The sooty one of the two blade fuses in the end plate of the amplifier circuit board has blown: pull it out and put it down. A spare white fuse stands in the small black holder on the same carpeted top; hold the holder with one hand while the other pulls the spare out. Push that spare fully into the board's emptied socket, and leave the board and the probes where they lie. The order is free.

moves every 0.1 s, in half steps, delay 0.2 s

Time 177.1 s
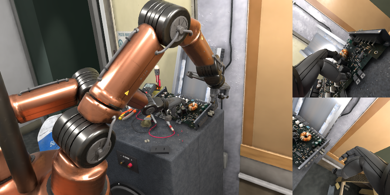C523 R562610481490598514576499565018t512518604i512560605m506536562r492533556e513521406 L532635515540584537431554451041t510487604i520436606m505433606r492464547e452568442

L515498514523498478500
L515498514522500479500
L516498515520500477500
L514500515520500480500
L510500510517500482500
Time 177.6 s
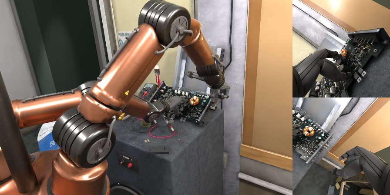C523 R562610481490598514576499565018t512518604i512560605m506536562r492533556e513521406 L536633519552569550442572462041t513487604i520435606m505433606r492464547e453580439

L508502507512500486500
L506502505508500491500
hold
hold
hold
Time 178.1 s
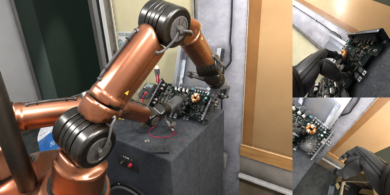C523 R562610481490598514576499565018t512518604i512560605m506536562r492533556e513521406 L538632521556562555447578466040t513487604i520435606m505433606r492464547e452586441

hold
L501502502504502495500i497516497
L501502502
L502502506
L503502508
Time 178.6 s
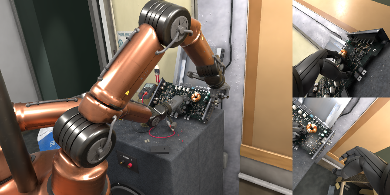C523 R562610481489598514576499565018t512518604i512560605m506536562r492533556e513520406 L539632522557561555448579468040t513486604i520434606m505432606r492464547e451587442

L504502509500500497500
L506504508498502497500
L504504509
L502506506500500497500
hold
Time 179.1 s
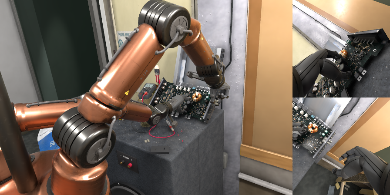C523 R562610481490598514576499565018t512518604i512560605m506536562r492533556e513520406 L540632523557562553447578466040t513486604i520434606m505432606r492464547e450589445

Lt504476494i498517496
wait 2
L500504500t502488499i498509499m500509498
L500502500t500500501i499500500m500500501
Lt500502500i500497500m500498500
L500502500t500504500i500496500m500496500
L500500500t501504500i500496500m500496499
L497498500
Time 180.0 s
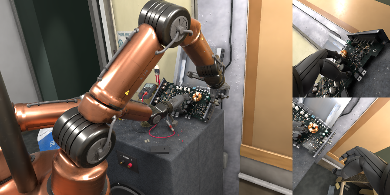C523 R562610481490598514576499565018t512518604i512560605m506536562r492533556e513521406 L540632523557562553447578466043t513486604i520431606m505430607r492464547e449590446

Lt501505501m500500499
L499498498500500500500m500501500
Lt500505500
hold
Lt501505500
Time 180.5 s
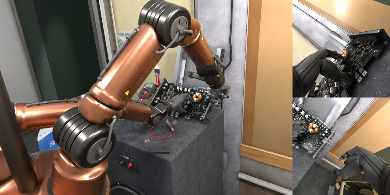C523 R562610481490598514576499565018t512518604i512560605m506536562r492533556e513520406 L540632523558562554448578467048t513489604i520428606m505428606r492464547e450588445

hold
L501502502
hold
hold
L498500501
L497498500
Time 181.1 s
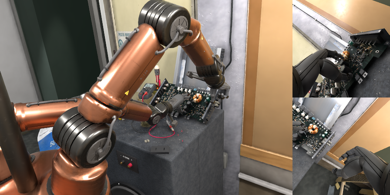C523 R562610481490598514576499565018t512518604i512560605m506536562r492533556e513521406 L540632523558562554447578467050t513491604i520428606m505428606r492464547e450588445

L499496498
L499494498
L500492500
L500492500
Lt500498500
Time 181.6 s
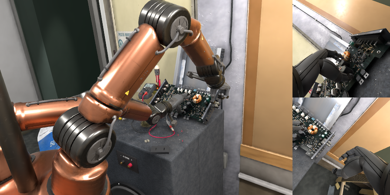C523 R562610481489598514576499565018t512518604i512560605m506536562r492533556e513521406 L539631522558562554447578467054t514494604i520428606m505428606r492464547e451587444

Lt500496500
Lt499494500
Lt499492500
Lt499491500
Lt499490500
Lt499489500
Lt499488500
Lt499487499
L504496505t499486499
L508496507t499486499
L510496510t499486499
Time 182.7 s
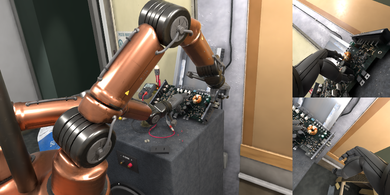C523 R562610481489598514576499565018t512518604i512560605m506536562r492533556e513521406 L539631522557562554447578466054t514495604i520428606m505428606r492464547e451586444

L511496514t499485499
hold
Lt498491500i500502499m501502499r500502508
Lt499491500i499500499m501503499
Lt499486500i499503500m500506499r500501505
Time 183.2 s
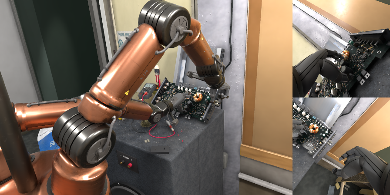C523 R562610481490598514576499565018t512518604i512560605m506536562r492533556e513521406 L541631524558562554448578467053t514493604i520428606m505428606r492464547e448590447

Lt500480498i499506500m500507499r500499498
Lt501472496i499510500m500510498r500500498
L502498503t501471495i499512500m500508498r500500498
Lt501470494i499513499m500507498r500500498
Li499513499
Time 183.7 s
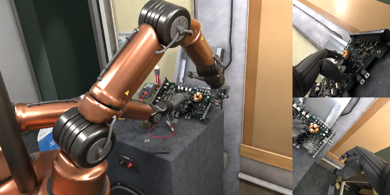C523 R562610481490598514576499565018t512518604i512560605m506536562r492533556e513521406 L541631524558561554448578467047t514492604i520428605m505436604r492466552e448590447

Lr500500498
R500500500 Lt500473494i499507499m500509498r500499498
hold
Lr500499498
hold
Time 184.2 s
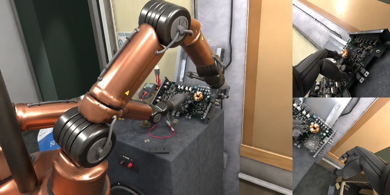C523 R562610481489598514576499565018t512518604i512560605m506536562r492533556e513521406 L541631525558562554448578466042t514489605i520433605m505436604r492465549e448591447

L502494503502500499500
L504496505
L504496509503500498500
L507496512505500496500
L504494512
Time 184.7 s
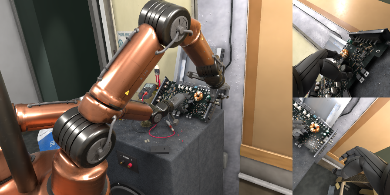C523 R562610481490598514576499565018t512518604i512560605m506536562r492533556e513521406 L541631525558561554448579467042t514489605i520433605m505437604r492465547e446593449

L500496507e474540522
L500496503502500499500e481530514
hold
L500496500
hold
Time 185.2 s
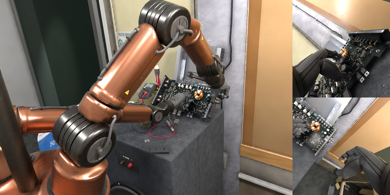C523 R562610481490598514576499565018t512518604i512560605m506536562r492533556e513520406 L542631527559559556450580468041t515488605i520433605m505437604r492465547e441601453

hold
hold
L502498499500502500500t499487498i500504500m500504499e508492494
L500496500t501500500i500501500m500501500e516484488
L498494501500500500500t500502500i500498500m500498500
Lt500504500i500496500m500496500
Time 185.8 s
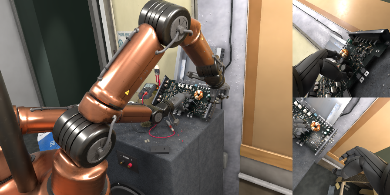C523 R562610481489598514576499565018t512518604i512560605m506536562r492533556e513521406 L542631527559559555449580469042t515489605i520432605m505436604r492465547e442600452

Lm500496500
Li500499500
L500498500i500501500
Lt499499500
hold
L500500500
hold
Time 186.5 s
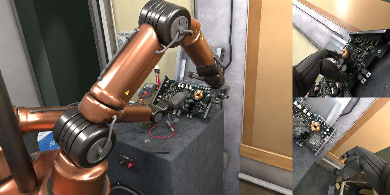C523 R562610481489598514576499565018t512518604i512560605m506536562r492533556e513520406 L542630527559559555450580469050t515494605i520430605m505433604r492465547e443598451

Lt500498500
hold
L499500498
L499502498
L498500497
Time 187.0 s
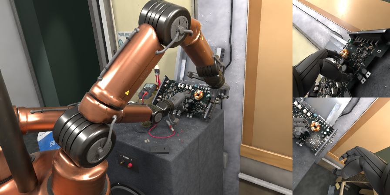C523 R562610481489598514576499565018t512518604i512560605m506536562r492533556e513520406 L542630527559559555450580468049t515493605i520430605m505433604r492465547e443599451

L496498495
Lt499500500m500499500r500501502
Lm500498501r500501504
Lt498499500r500502505
Lr500501505
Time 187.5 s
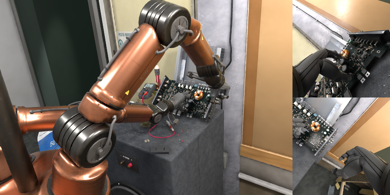C523 R562610481489598514576499565018t512518604i512560605m506536562r492533556e513520406 L542630526559559555450580469048t515492605i520430605m505432604r492465548e446597449

Lr500500504
hold
hold
L499496498t500502500i500498500m501498500r500500501
L495490496
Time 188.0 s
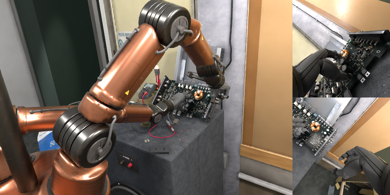C523 R562610481489598514576499565018t512518604i512560605m506536562r492533556e513520406 L542630526559559555450580469049t513492605i520430605m505431605r492466554e446597449

L491482492
L488474487m500499500e531448464
L482468483e528434464
L479464478e526434458
L473462478
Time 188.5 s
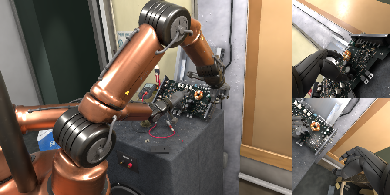C523 R562610481489598514576499565018t512518604i512560605m506536562r492533556e513521406 L539626524559559555450580469052t513493605i520428605m506429605r492466555e452586441

L467462480
L466462481
L468466481
L474472485
L479476488
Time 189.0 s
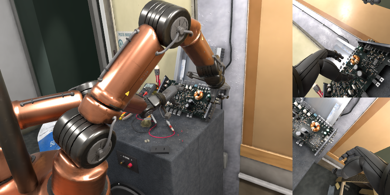C523 R562610481489598514576499565018t512518604i512560605m506536562r492533556e513521406 L532617518559559555449580469052t513493605i520428605m505429605r492466555e456571430

L484484492
L491490494
L496496498
hold
hold
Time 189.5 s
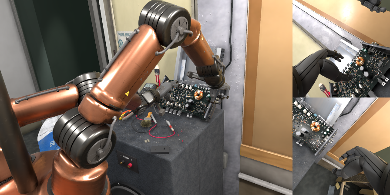C523 R562610481489598514576499565018t512518604i512560605m506536562r492533556e513521406 L527612516559559555449580469052t513493605i520428605m505429605r492466555e457566427

hold
hold
hold
hold
hold
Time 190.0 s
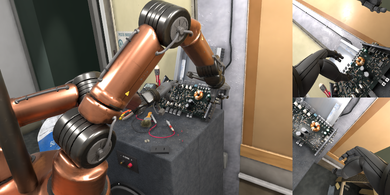C523 R562610481489598514576499565018t512518604i512560605m506536562r492533556e513521406 L527612516559559555449580469052t513493605i520428605m505429605r492466555e457566427

hold
hold
hold
hold
hold
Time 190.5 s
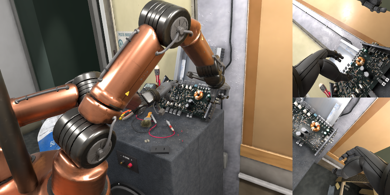C523 R562610481489598514576499565018t512518604i512560605m506536562r492533556e513521406 L527612516559559555449580469052t513493605i520428605m505429605r492466555e457566427

done
